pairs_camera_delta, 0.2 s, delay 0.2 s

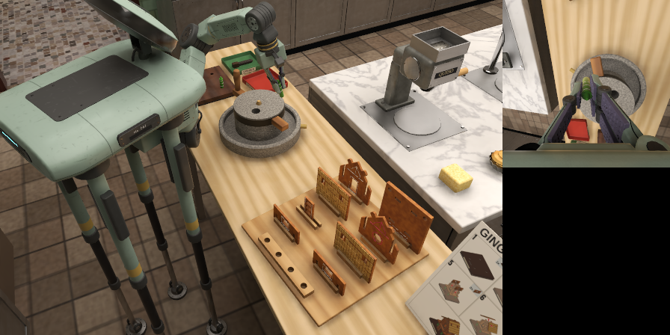R 92 -275 1401, 27 66 70, -89 44 -8, 12. Base. Camera 1045, -5 -72 -69

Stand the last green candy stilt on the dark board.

position x=-34 y=-73 z=+71 rotation rx=+0.3 ry=-0.1 rz=+1.0 grip=-6 | base forward=+0 left=+0 turn_left=+0.0
